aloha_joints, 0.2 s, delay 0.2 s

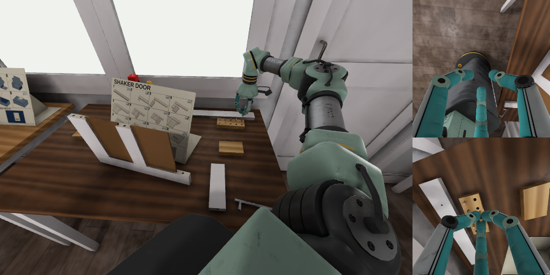R joints 112 68 -118 62 -113 105 49, 471 -629 117, 0 0 -100, 2 100 0, 3, tips 0 -10 146, 8 4 147, -9 5 147. L joints 128 51 -92 111 -109 137 3, 385 250 338, 0 2 -100, 99 -17 -1, 32, tips 0 24 146, 21 -12 146, -20 -11 146. Torso joints 280. Base. Head -40 42. Camera 93 -67 541, 56 -48 -68, -65 -76 0
[2.234, 0.895, -1.602, 1.931, -1.899, 2.383, 0.046, 0.22, 0.000, 0.024, 0.146, 0.021, -0.012, 0.146, -0.020, -0.011, 0.146, 1.952, 1.195, -2.057, 1.075, -1.971, 1.834, 0.856, 0.02, 0.000, -0.010, 0.146, 0.008, 0.004, 0.147, -0.009, 0.005, 0.147, 0.280, 0.000, 0.000, 0.000, -0.705, 0.731]

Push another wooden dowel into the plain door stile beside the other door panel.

[2.229, 0.880, -1.600, 1.922, -1.898, 2.381, 0.054, 0.22, 0.000, 0.024, 0.146, 0.020, -0.012, 0.146, -0.020, -0.011, 0.146, 1.935, 1.185, -2.055, 1.044, -1.955, 1.824, 0.838, 0.00, 0.000, -0.004, 0.144, -0.001, 0.000, 0.142, 0.000, 0.000, 0.142, 0.280, -0.036, 0.080, 0.003, -0.704, 0.732]
